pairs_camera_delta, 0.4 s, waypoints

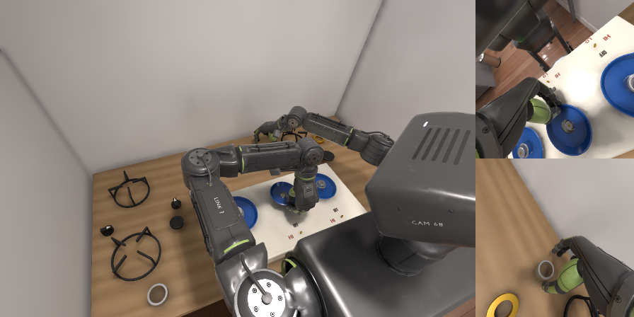R 122 -64 1062, -3 67 74, -78 -48 40, 66, tips 15 6 125, 24 87 125, 6 87 125, -10 40 66, -22 39 59. L 176 150 792, -18 36 91, -31 -90 30, 0, tips 14 -42 123, 23 -53 125, 5 -54 124, -10 -43 56, -22 -42 51. Base. Camera 799, 3 -67 -74

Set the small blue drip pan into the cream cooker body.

R: position x=+0 y=+0 z=+0 thumb thumb_x=+1 thumb_y=+1 thumb_z=+0 index index_x=+0 index_y=+0 index_z=+0 middle middle_x=+0 middle_y=+0 middle_z=+0 ring ring_x=+0 ring_y=+0 ring_z=+0 little little_x=+0 little_y=-1 little_z=-1 | L: position x=-1 y=+1 z=+3 rotation rx=+1.2 ry=+0.0 rz=+0.0 thumb thumb_x=+7 thumb_y=-40 thumb_z=-26 index index_x=-5 index_y=+24 index_z=-14 middle middle_x=-1 middle_y=+20 middle_z=-13 ring ring_x=+0 ring_y=+1 ring_z=+0 little little_x=+1 little_y=+0 little_z=+0 | base forward=+0 left=+0 turn_left=+0.0
